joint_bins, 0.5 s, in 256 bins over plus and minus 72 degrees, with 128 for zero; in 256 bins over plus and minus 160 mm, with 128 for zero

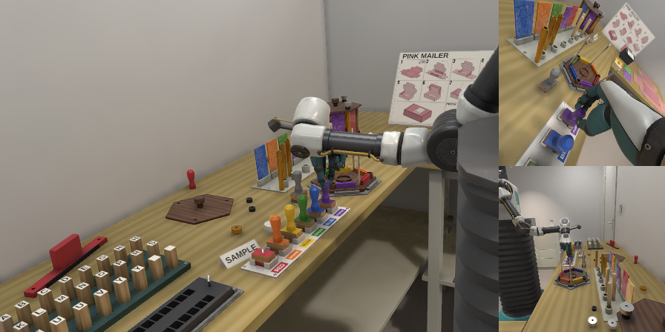R joints 21 12 73 -26 -93 89, 460 -428 84, 1 0 -100, -8 -100 0, 13, tips 10 31 123, 24 58 125, 5 61 125, -11 43 56, -22 42 51. Torso joints 451. Base. Camera 146 743 546, 38 -87 -32, -92 -37 -10

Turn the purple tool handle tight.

125 128 129 127 133 124 1 129 127 128 128 128 128 128 128 128 128 128 128 128 128 128 128 128 128 128
